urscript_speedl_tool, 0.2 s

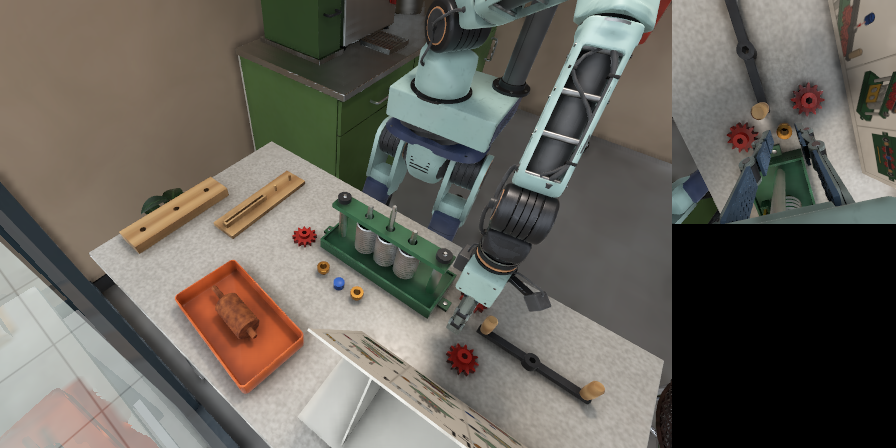R 257 620 327, 0 100 0, -64 0 -77, 40. Base. Camera 671, 2 75 67, 100 -2 0

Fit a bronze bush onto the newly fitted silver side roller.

speedl(in_tool([0.000, -0.002, 0.050, 0.00, 0.00, 0.00]), a=5)
rq_move(181)
set_base([0.000, 0.000, 0.00])
